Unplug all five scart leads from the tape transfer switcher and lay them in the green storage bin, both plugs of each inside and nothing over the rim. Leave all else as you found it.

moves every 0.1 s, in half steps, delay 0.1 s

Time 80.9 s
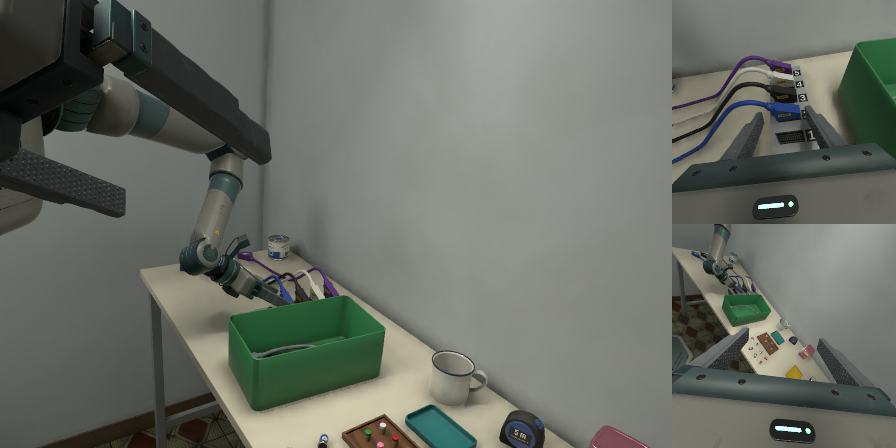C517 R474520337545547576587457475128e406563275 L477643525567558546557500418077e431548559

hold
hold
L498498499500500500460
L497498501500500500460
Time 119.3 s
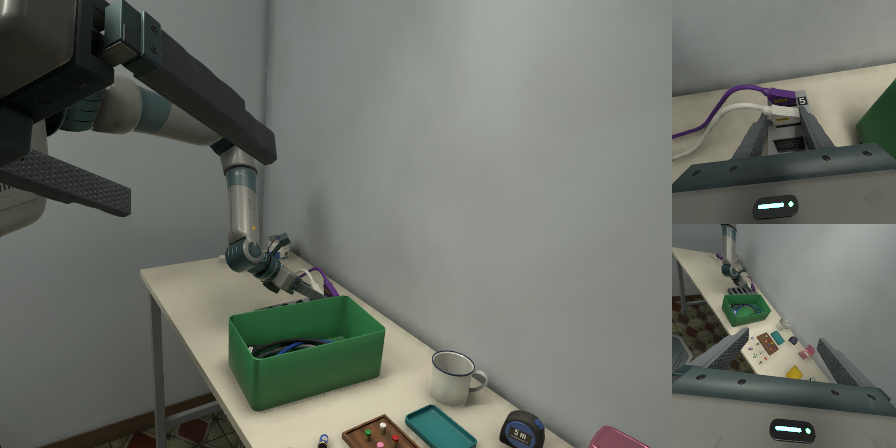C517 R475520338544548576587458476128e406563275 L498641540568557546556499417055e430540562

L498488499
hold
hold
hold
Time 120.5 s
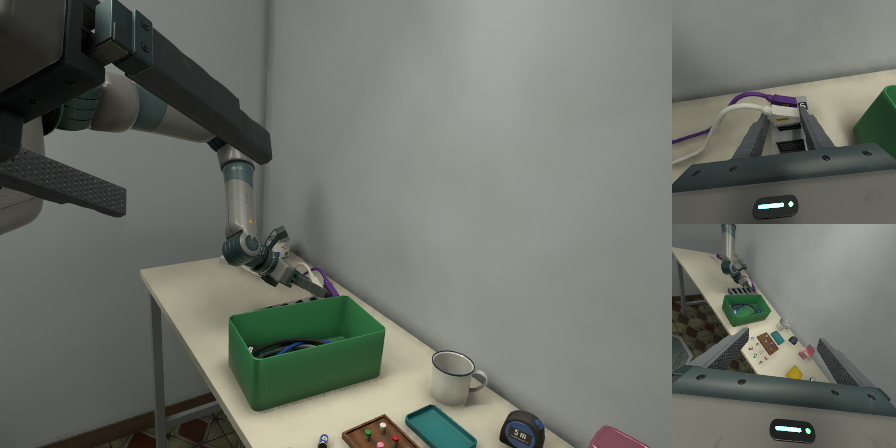C517 R475520337545547576587457475128e406563275 L498639539569556547556500417055e429540562

L497484501
L497468503499500504500
L495452507496500505500
L497442507495500507500
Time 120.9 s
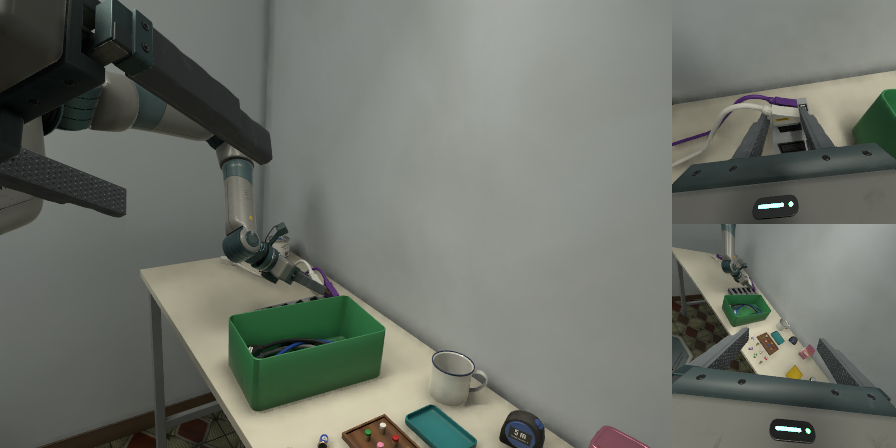C517 R475520337545547576587457475128e406563275 L497635540568557546556500417055e427537564

L496436509496500505500
L497430507496500505500
L496414509495500507500
L495396513494500510500
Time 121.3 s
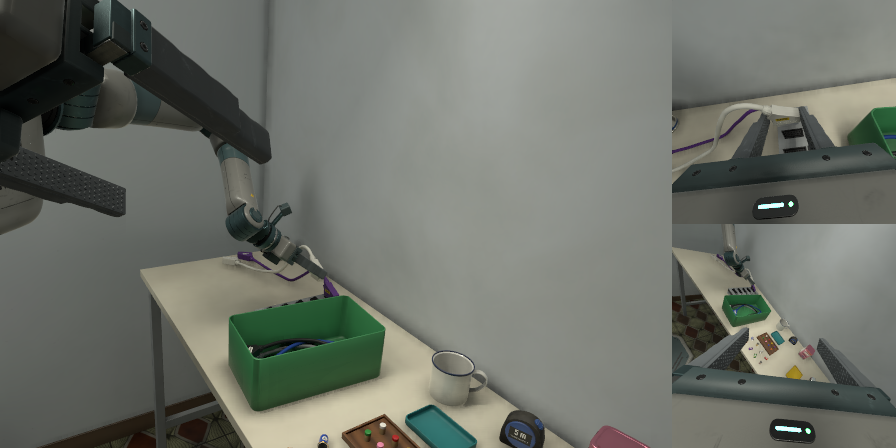C517 R474520337545547576587457475128e406563275 L497623541565561544556500417055e419530570

L493378517493500512500
L493370517493500512500
L495366513492500510500
L496366509494500510500
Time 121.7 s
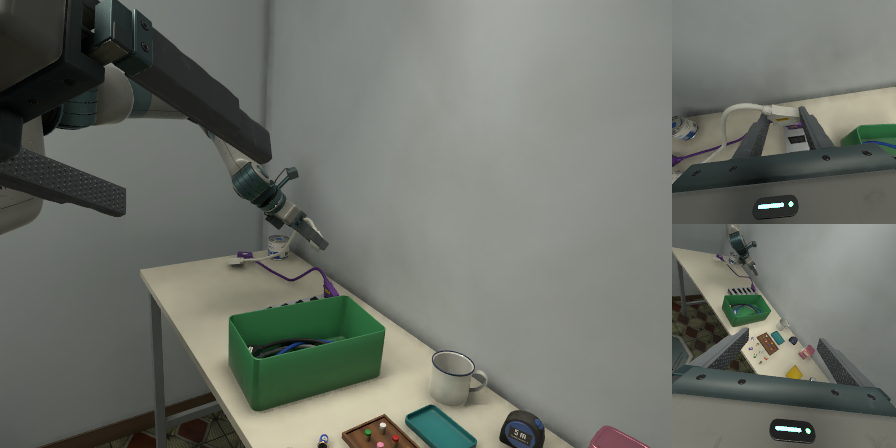C517 R474520337545547576587457476128e406563275 L496601544560568541557500418055e405522576

L497366503494500509500
L498366495494500509500
L498370484
L499374474499500504500
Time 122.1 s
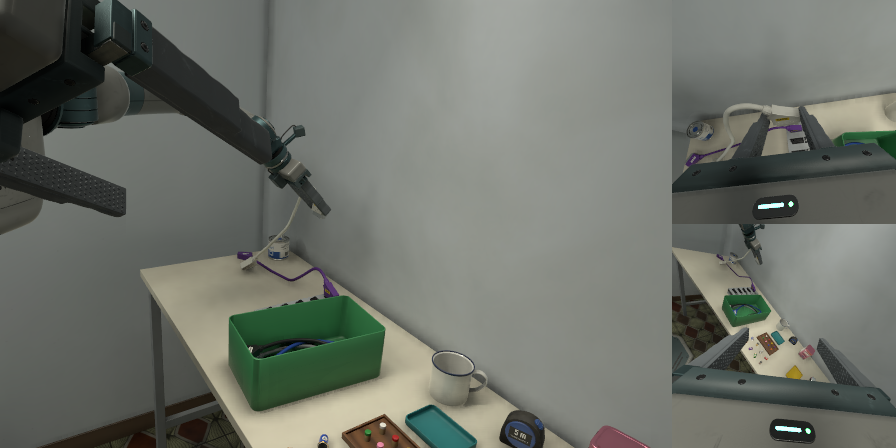C517 R475520337545547576587457475128e406563275 L496578544557573538556499417055e398518578

L500382461
L503386449
Re500500500 L505392438e573470477
L506394425
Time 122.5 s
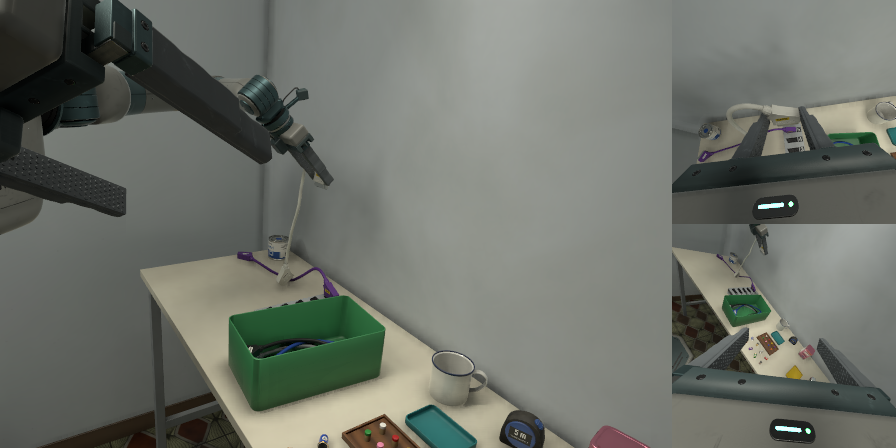C517 R475520337545547576587457475128e406563275 L497558536556573538556499417055e405516576

L508396413503498497500
L509400400504500495500
L510414392505500493500
L510422388505500493500
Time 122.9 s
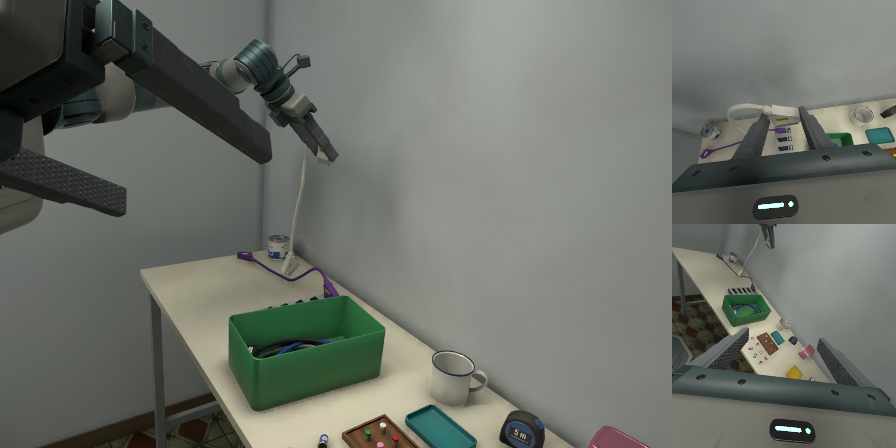C517 R475520337545548576587457475128e406563275 L499541520558571539556499417055e422507568

L509430383507500494500e615422416
L511434380507500494500e605404408
L512440378507500494500e590382398
L510446375505500493500e574372389
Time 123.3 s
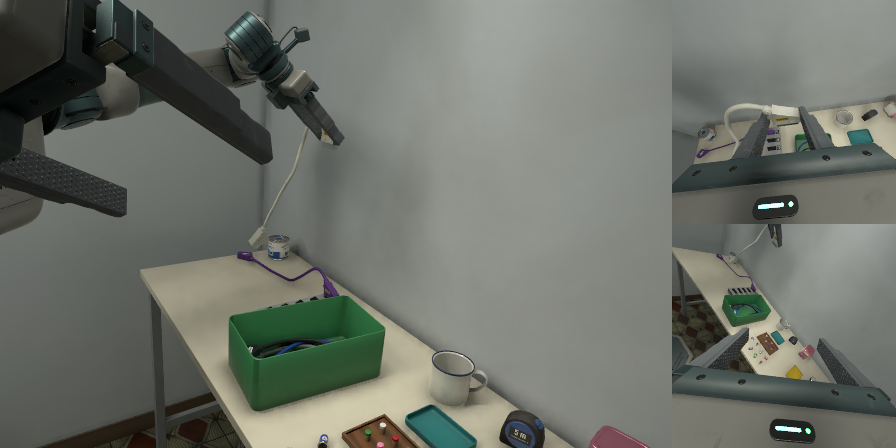C517 R475520337545548576587457475128e406563275 L501530499561567542556500417055e441491553

L510454375505500493500e560366380
L511460373505502493500e545364369
L511470373505502493500e535368357
L510478371505502493500e522372345
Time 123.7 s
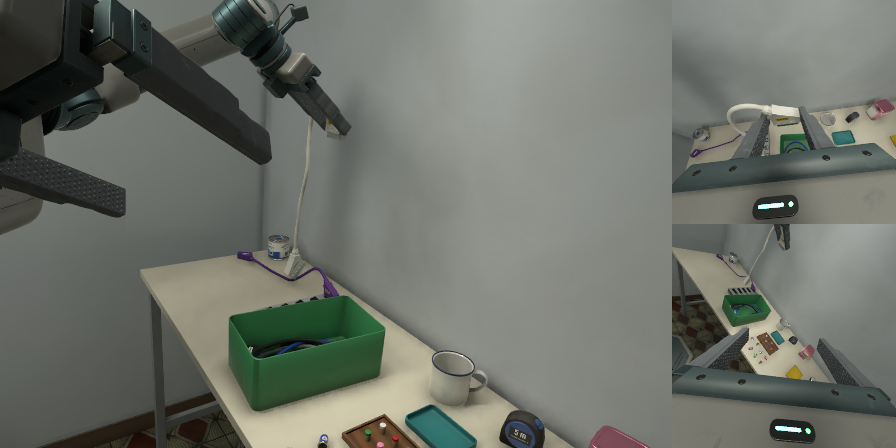C517 R474520337545547576587457475128e406563275 L504523476564563543556500417055e450467530

L510484371503500493500e522396341
L512490371502500494500e528432346
L512496376502500494500e536466359
L511502386504502495500e526474364
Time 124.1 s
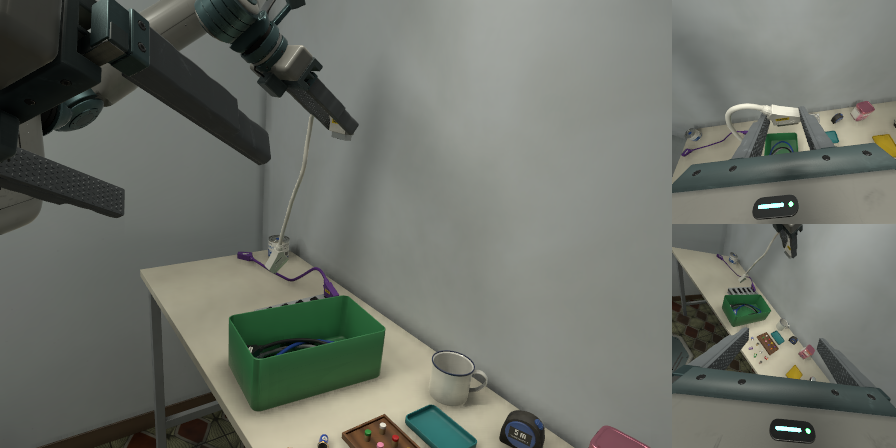C517 R474520337545547576587457475128e406563275 L506521453566560545557500418055e454452503

L508504402504502495500e510472377
L507502417e505478394
L505500427501502496500
L503500437501502496500
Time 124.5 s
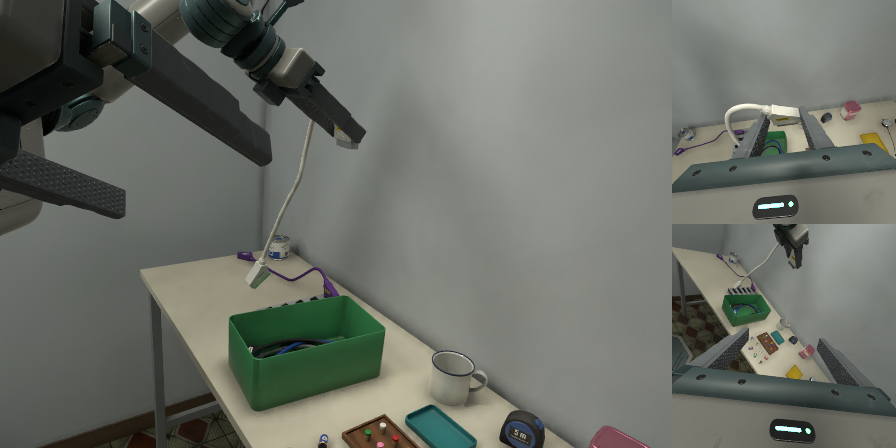C517 R474520337545547576587457475128e406563275 L508521436568557546556500417055e455448483

L503502449
L503500460501500496500
L501500477
hold
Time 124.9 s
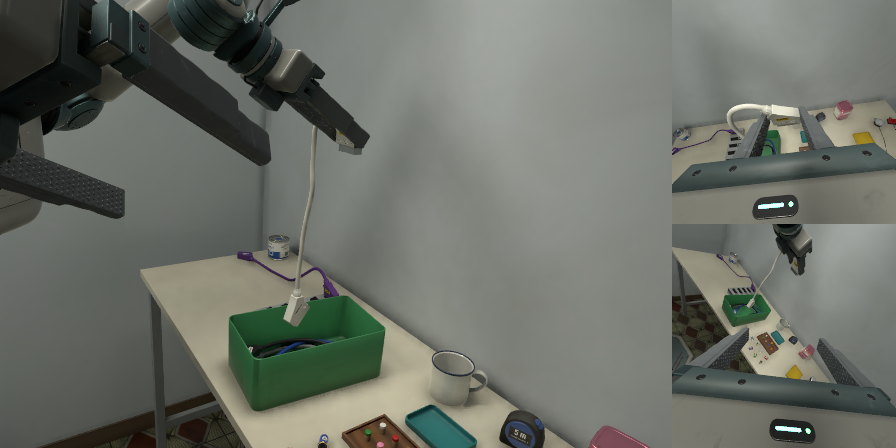C517 R475521337545547576587457475128e406563275 L509522428569555547556500417055e457449474

L497498501
hold
hold
hold
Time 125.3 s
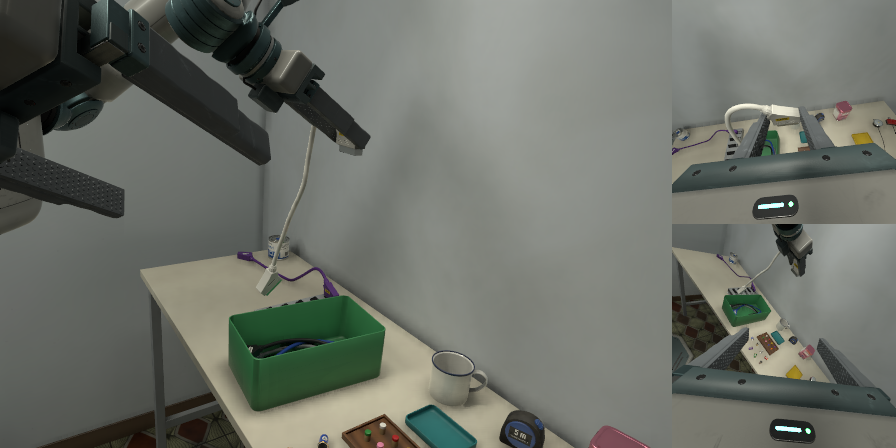C517 R474520337545547576587457475128e406563275 L509522428569555546556500417055e457449474

hold
L499498504
L500500506
hold
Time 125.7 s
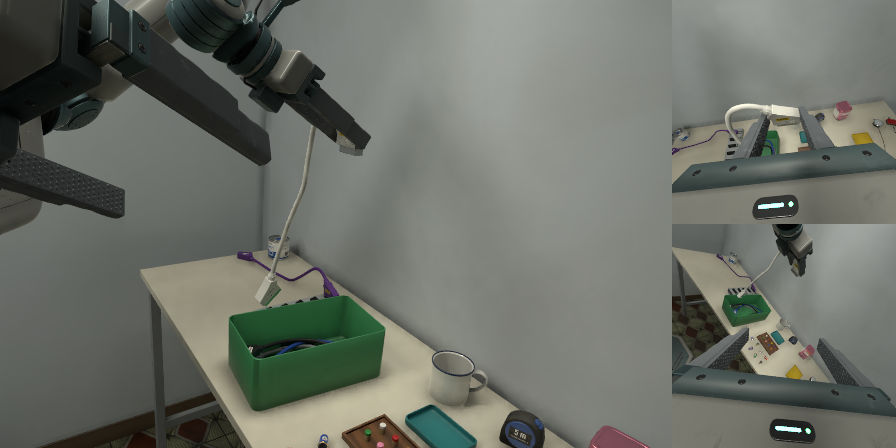C517 R474520337545547576587457475128e406563275 L509522428569555547556500417055e457449474

hold
hold
hold
hold
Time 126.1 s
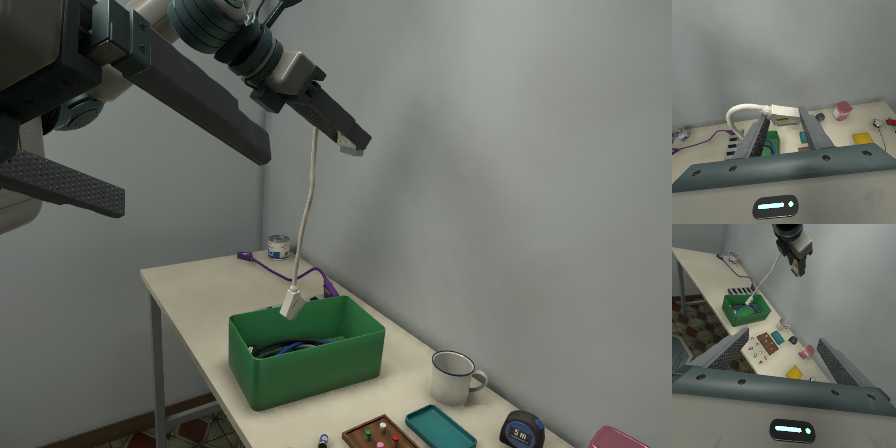C517 R474520337545547576587457475128e406563275 L509522428569555546556500417055e457449475

hold
hold
hold
hold
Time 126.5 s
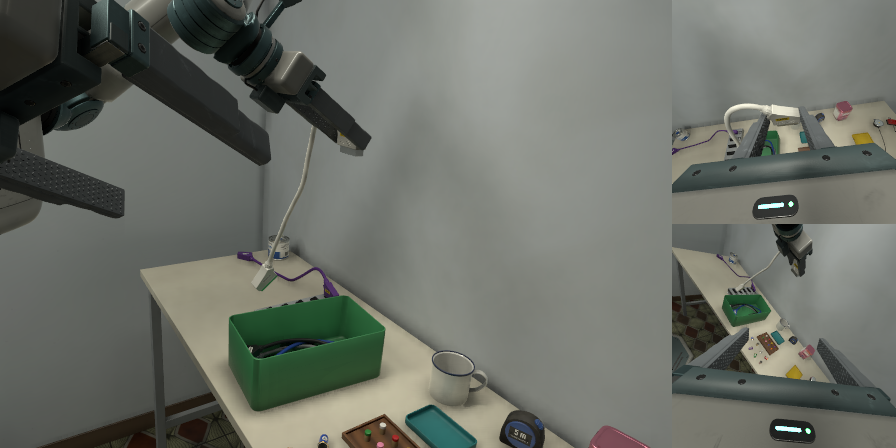C517 R474520337545547576587457475128e406563275 L509522428569555547556500417055e457449474

hold
hold
hold
hold
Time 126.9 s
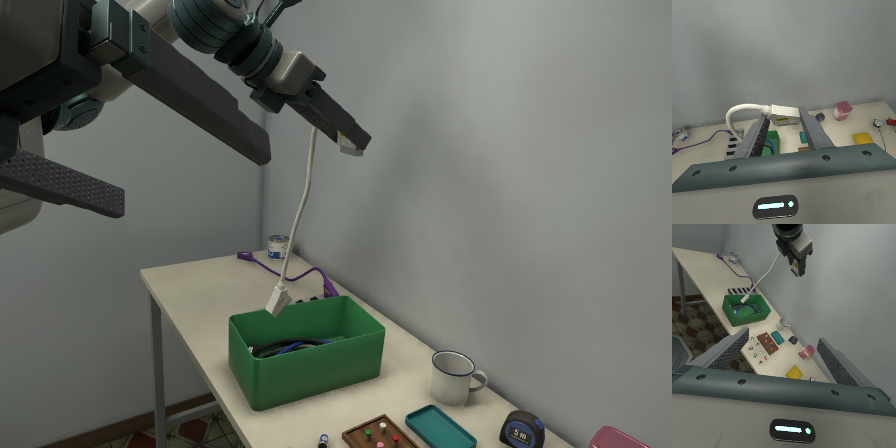C517 R474520337545547576587457475128e406563275 L509522428569555546556500417055e457449474

hold
hold
hold
hold
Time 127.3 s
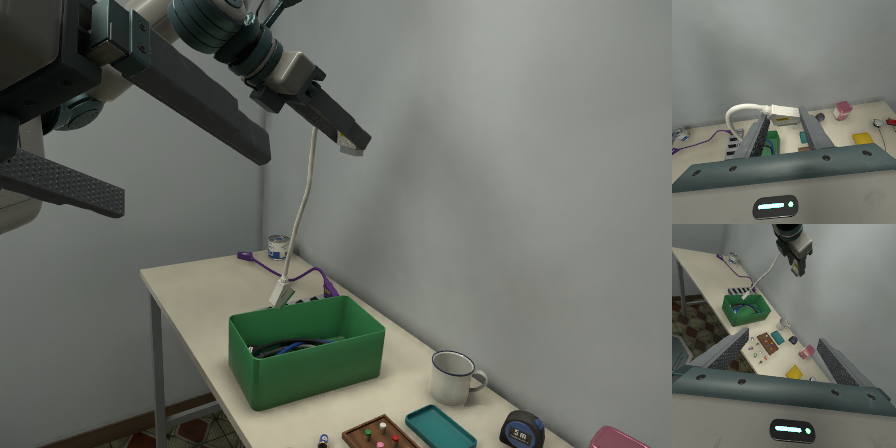C517 R474520337545547576587457475128e406563275 L509522428569555546556500417055e457449474

hold
hold
hold
hold
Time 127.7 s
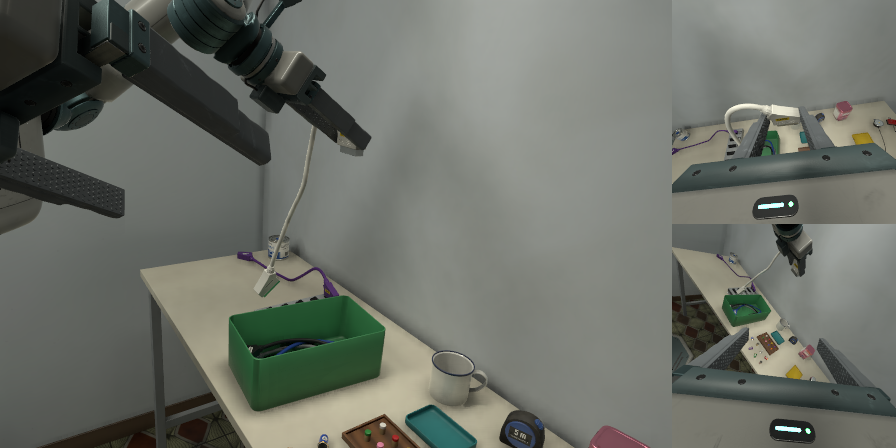C517 R474520337545547576587457475128e406563275 L509522428569555546556500417055e457449474

hold
hold
hold
hold
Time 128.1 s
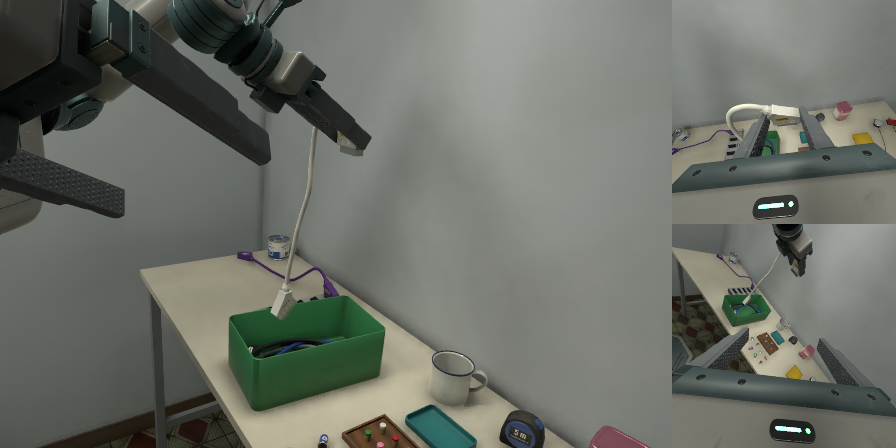C517 R474520337545547576587457475128e406563275 L509522428569555546556500417055e457449474

hold
hold
hold
hold
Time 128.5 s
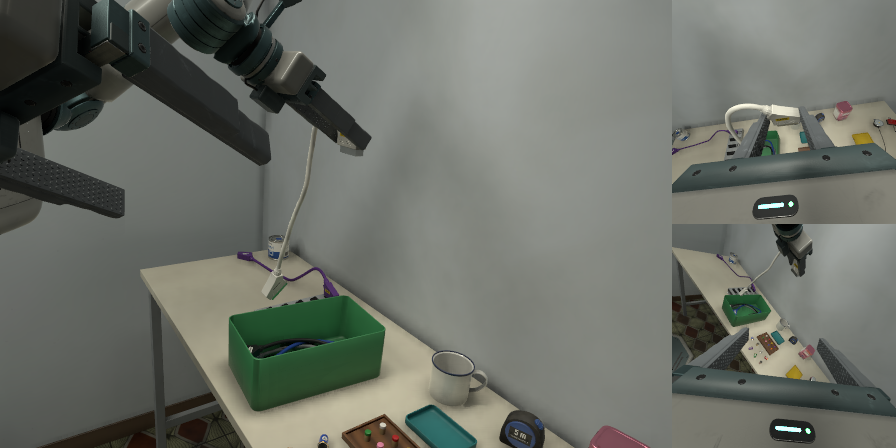C517 R474520337545547576587457475128e406563275 L509522428569555546556500417055e457449474

hold
hold
hold
hold
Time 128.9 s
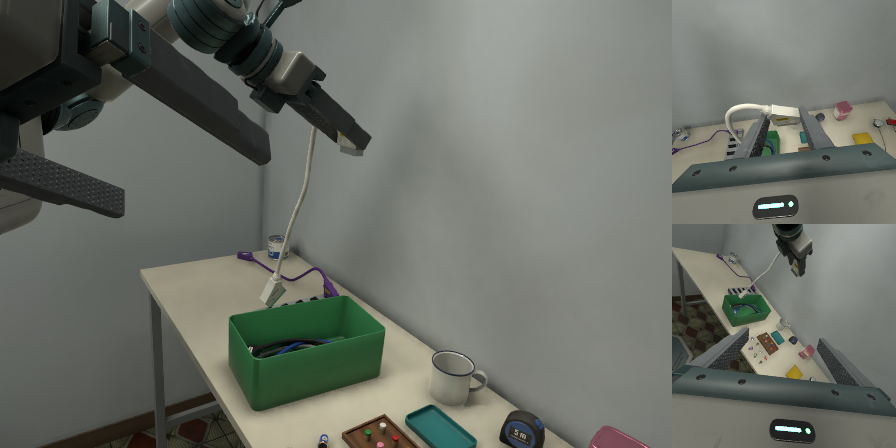C517 R474520337545547576587457475128e406563275 L509522428569555546556500417055e457449474

hold
hold
hold
hold
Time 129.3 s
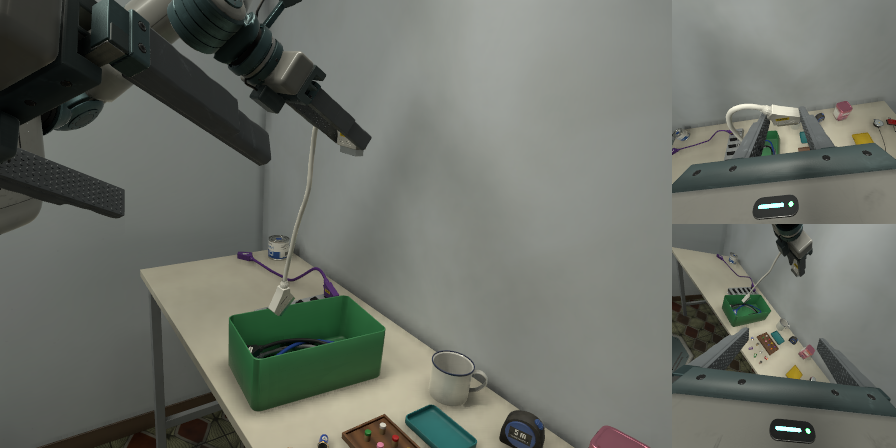C517 R474520337545547576587457475128e406563275 L509522428569555546556500417055e457449474

hold
hold
hold
hold
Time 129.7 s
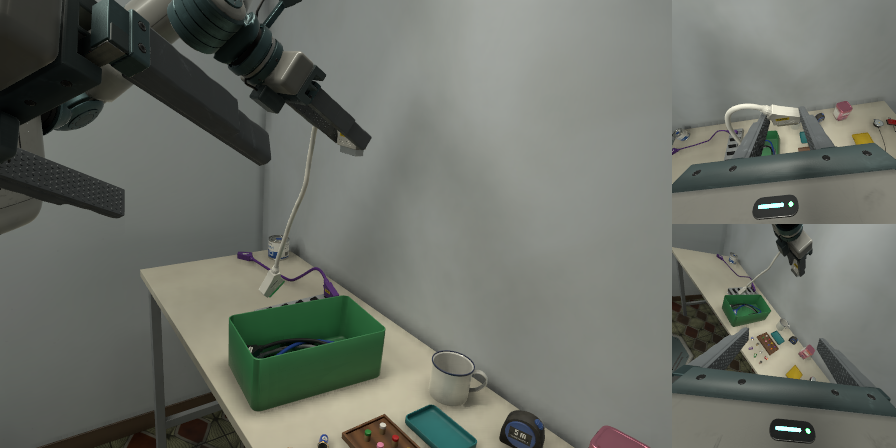C517 R474520337545547576587457475128e406563275 L509522428569555546556500417055e457449474

hold
hold
hold
hold
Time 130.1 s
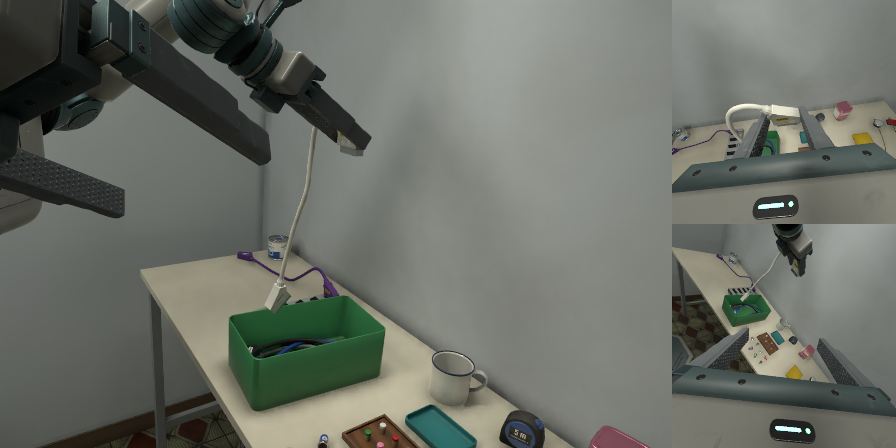C517 R474520337545547576587457475128e406563275 L509522428569555546556500417055e457449474

hold
hold
hold
hold
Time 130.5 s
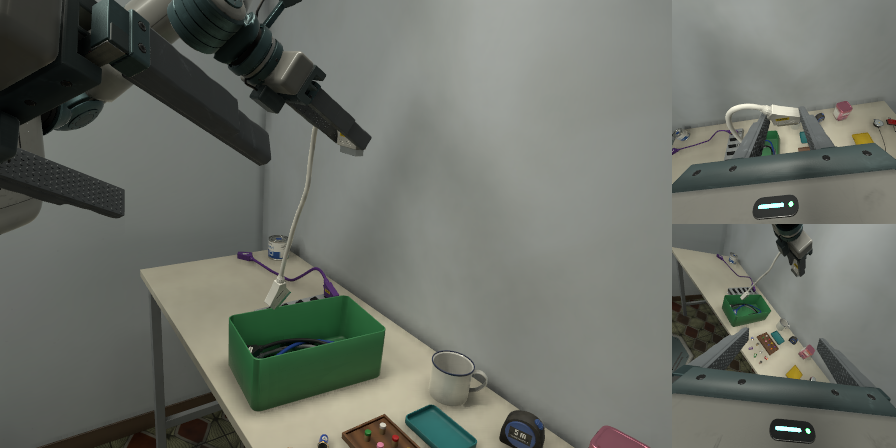C517 R474520337545547576587457475128e406563275 L509522428569555546556500417055e457449474

hold
hold
hold
hold
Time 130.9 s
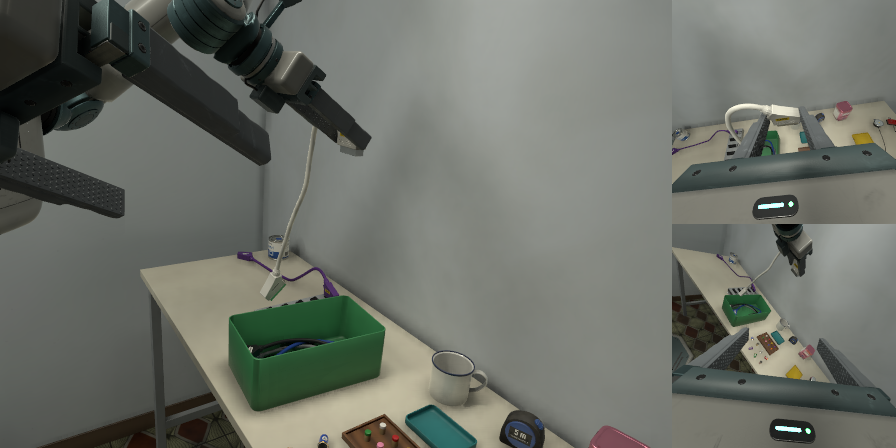C517 R474520337545547576587457475128e406563275 L509522428569555546556500417055e457449474

hold
hold
hold
hold
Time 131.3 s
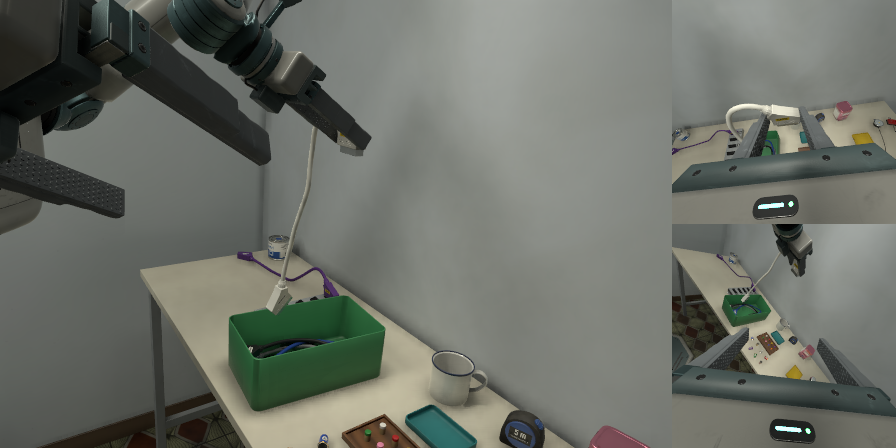C517 R474520337545547576587457475128e406563275 L509522428569555546556500417055e457449474

hold
hold
hold
hold
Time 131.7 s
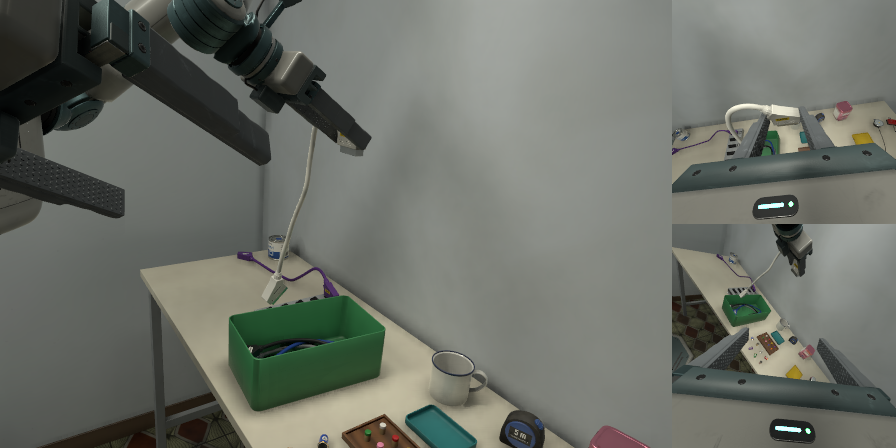C517 R474520337545547576587457475128e406563275 L509522428569555546556500417055e457449474

hold
hold
hold
hold
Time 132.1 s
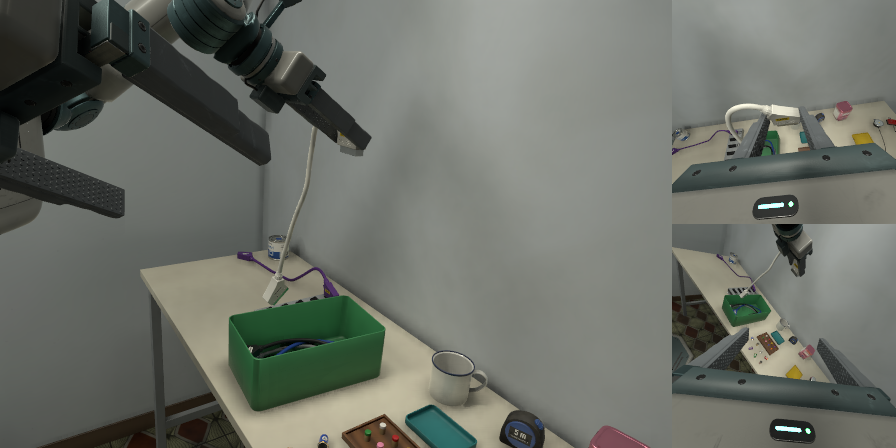C517 R474520337545547576587457475128e406563275 L509522428569555546556500417055e457449474

hold
hold
hold
hold
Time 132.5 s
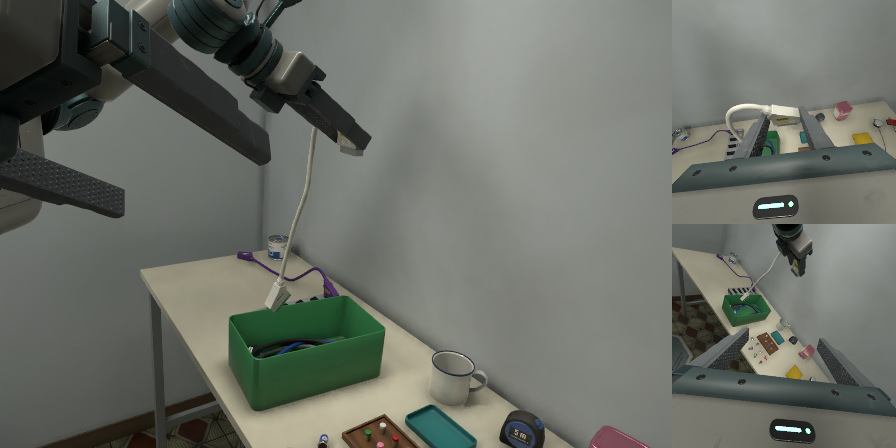C517 R474520337545547576587457475128e406563275 L509522428569555546556500417055e457449474

hold
hold
hold
hold
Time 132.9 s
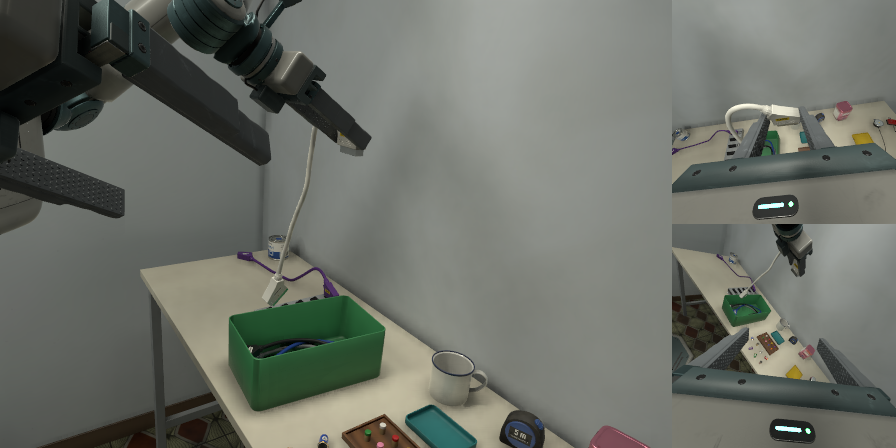C517 R474520337545547576587457475128e406563275 L509522428569555546556500417055e457449474

hold
L497524503
L497554503
L496590505501500503500
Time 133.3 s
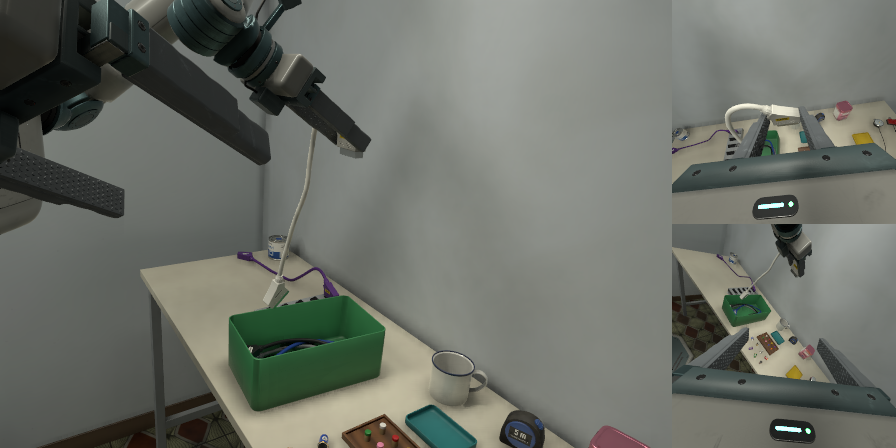C517 R474520337545547576587457475128e406563275 L509526428569555546556500417055e459451474

L494610504e540558470
L471616504e536558463
L448610501499502502500e531554459
L447598505498508506500
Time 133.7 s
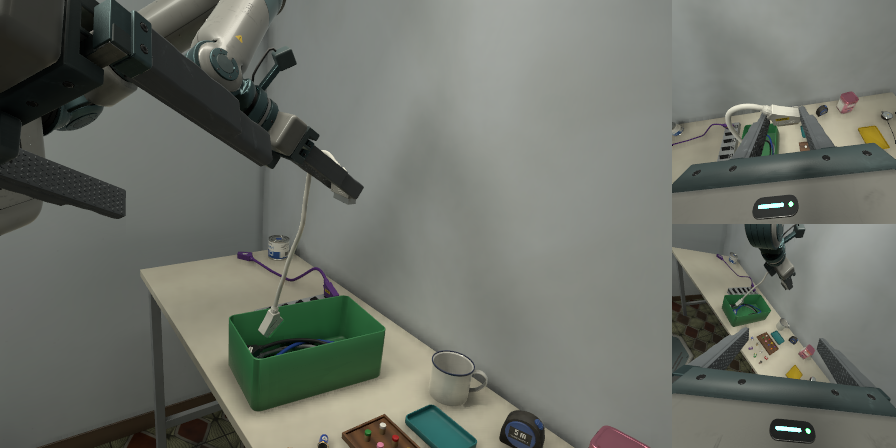C517 R475521337545547576587458475128e406563275 L505546428569556546556500417055e465461468

L465590512498514510500
L494588521498524516500
L518586526496530522500
L531586530495536524500
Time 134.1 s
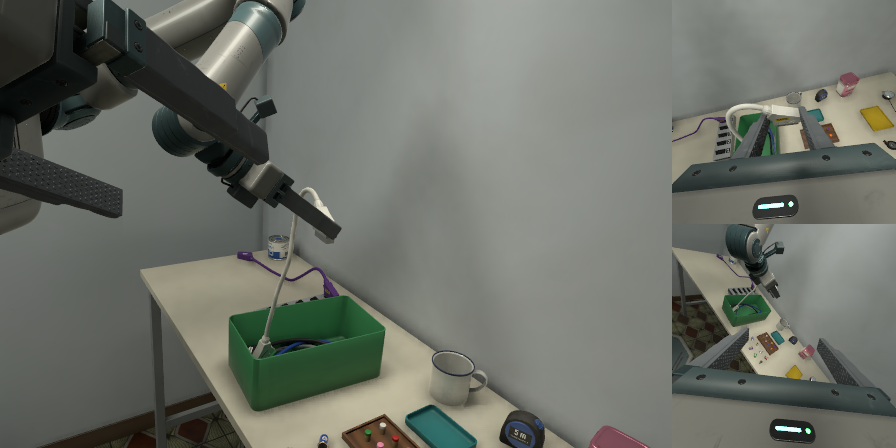C517 R474520337545547576587457475128e406563275 L503562431569562537545504411055e470469472

L534584528494536526500
L531584530495538524500e515568614
L530584527495538524500e513580621
L531584530495538524500e507596630
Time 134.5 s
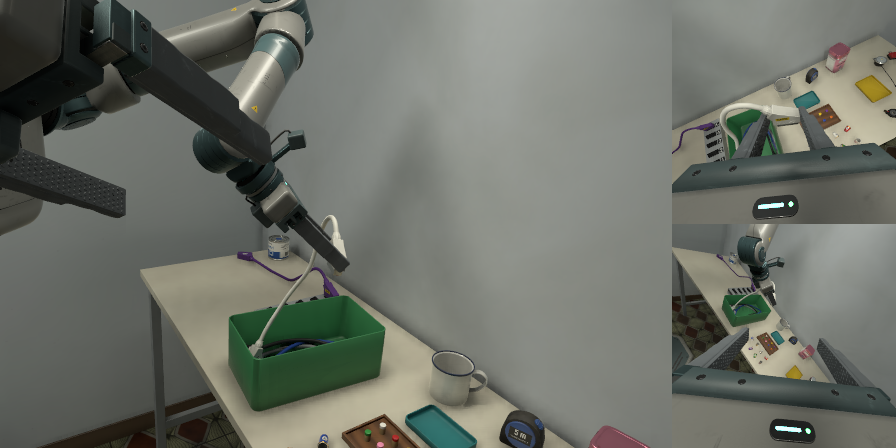C517 R474520337545547576587457475128e406563275 L508575435566572522526506404055e472476486

L531582530495536524500e498592624
L530580533495536524500e489590616
L527574536498538523500e481576602
L523570541500538522500e477564590
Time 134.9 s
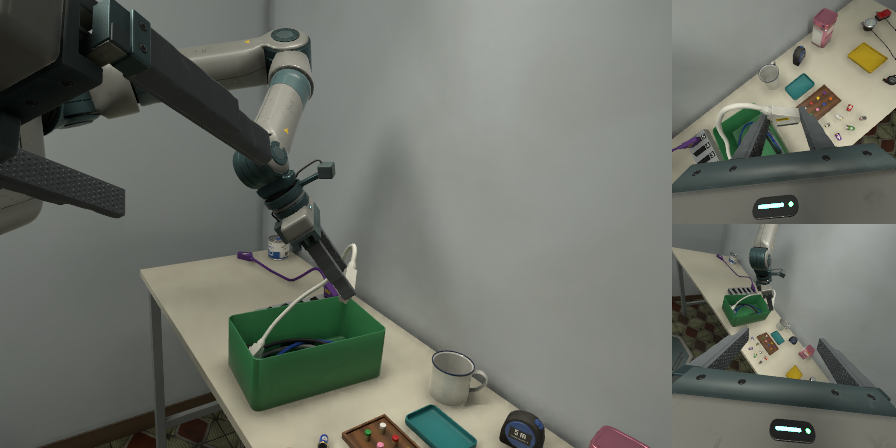C517 R475520337545547576587457475128e406563275 L514592441556583505500506400055e471495511

L522564543503538520500e476558578
L518562546505538519500e477546564
L516562547505538519500e477548558
L513560548505538519500e478542551
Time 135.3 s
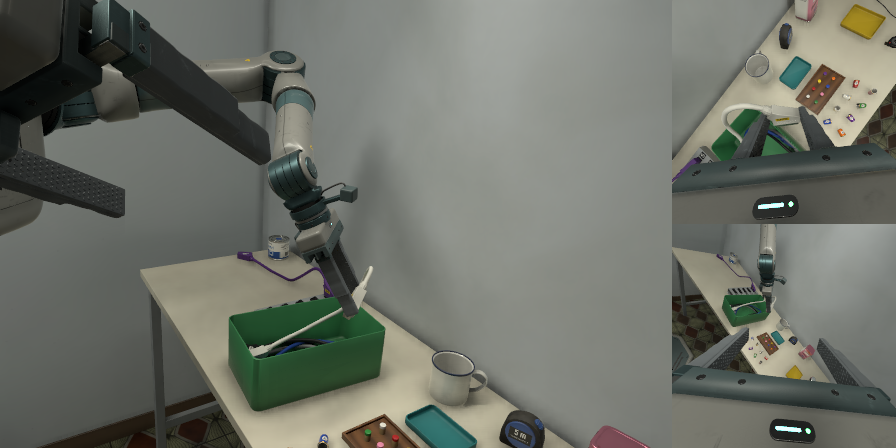C517 R474520337545547576587457475128e406563275 L518602447547588496479507403055e468502522

L506560550507538520500e483536536
L488562553510540519500e482532534
L465564555510540517500e478540539
L441570558512538518500e479540537
